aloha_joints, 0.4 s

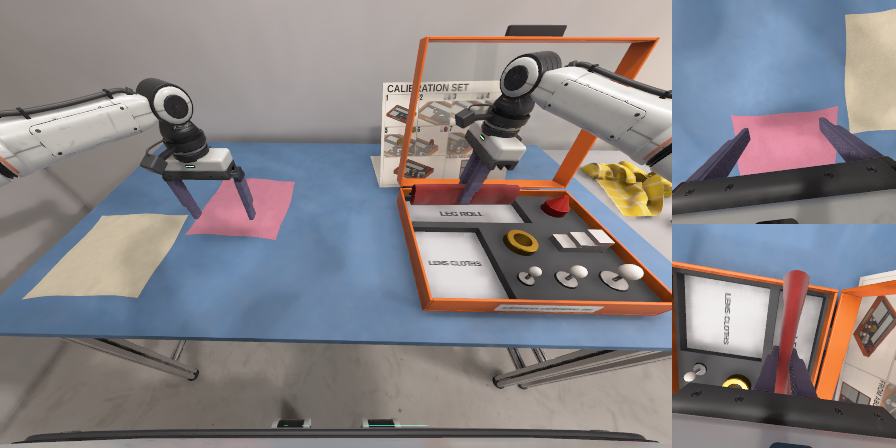R joints 90 41 -83 66 87 -96 -64, 577 -317 103, 0 0 -100, 100 -1 0, 19. L joints 92 43 -93 79 92 -89 -146, 546 280 73, 0 0 -100, 2 100 0, 128. Torso joints 344. Base. Head 0 48. Camera 149 0 471, 67 0 -74, 0 -100 0
[1.614, 0.751, -1.628, 1.372, 1.607, -1.551, -2.541, 1.00, 1.571, 0.710, -1.453, 1.156, 1.524, -1.674, -1.113, 0.14, 0.344, 0.000, 0.000, 0.000, -0.001, 0.836]

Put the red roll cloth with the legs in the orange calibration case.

[1.613, 0.752, -1.628, 1.372, 1.608, -1.551, -2.542, 1.00, 1.526, 0.659, -1.465, 0.911, 1.512, -1.691, -1.298, 0.11, 0.344, 0.000, 0.000, 0.000, -0.001, 0.836]
